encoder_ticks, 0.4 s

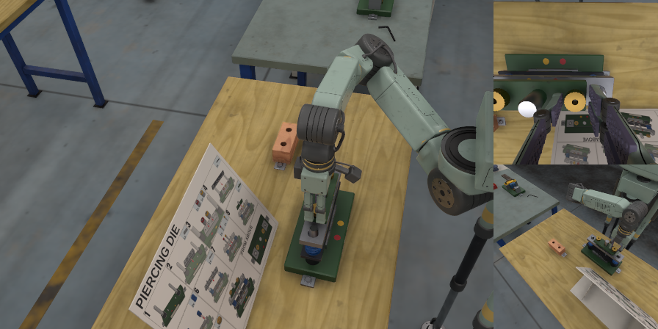R joints 48 107 -59 128 -57 102 -93, 518 112 178, -1 0 -100, 0 100 0, 37. Torso joints 591. Base. Camera 392 777 1048, 27 -63 -73, -95 -30 -8
2600,3262,1372,3501,1399,3210,994,37,591,0,0,2048

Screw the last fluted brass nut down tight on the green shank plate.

2587,3246,1377,3502,1389,3228,469,0,591,0,0,2048
